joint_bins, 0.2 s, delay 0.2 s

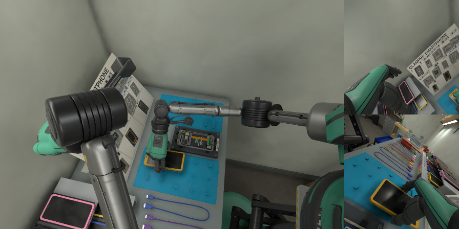R joints 48 23 -38 67 78 -90 -74, 508 -113 885, -5 0 -100, -15 99 1, 71, tips 15 5 126, 24 90 126, 6 91 125, -10 40 59, -21 40 54. L joints 90 9 -46 70 39 -103 39, 604 40 1253, 0 0 -100, -100 0 0, 96, tips 15 12 123, 21 -106 124, 4 -106 125, -13 -107 122, -28 -104 102. Torso joints 322. Base. Camera 377 127 1617, 20 -51 -84, -94 -35 -1

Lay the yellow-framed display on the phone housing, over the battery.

108 156 136 158 142 130 127 148 128 129 128 128 128 128 128 128 128 128 129 127 128 128 127 127 128 128 129 128 128 128 255 128 128 128 128 128 128 128 128 128 128 128 128 128 128 128 128 128 128 128
